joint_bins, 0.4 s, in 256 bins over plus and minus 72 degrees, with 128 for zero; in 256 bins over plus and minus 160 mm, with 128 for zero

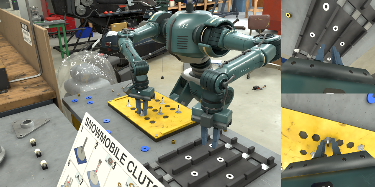R joints 88 -15 -103 61 94 -78 48, 436 149 37, 0 0 -100, 46 -89 0, 22. L joints 109 75 -118 73 97 -82 17, 442 561 102, 0 0 -100, -35 94 0, 24. Torso joints 310. Base. Camera 979 1039 585, -48 -78 -40, -84 54 -5

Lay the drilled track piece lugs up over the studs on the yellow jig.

138 135 133 138 134 122 124 51 125 128 128 127 129 132 118 72 127 128 128 128
